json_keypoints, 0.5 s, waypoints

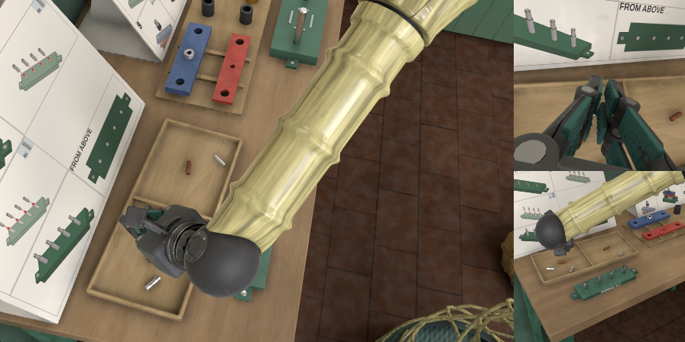R 809 218 61, 71 -13 -70, -13 -99 5, 7. Camera 555 418 755, 19 -47 -86, -86 -50 9
{"arm": {"points": [724.2, 233.1, 144.1, 810.6, 230.9, 59.9, 807.2, 204.4, 61.3]}}

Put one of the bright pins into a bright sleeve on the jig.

{"arm": {"points": [724.1, 228.5, 195.6, 743.8, 213.5, 77.7, 745.1, 194.1, 82.1]}}
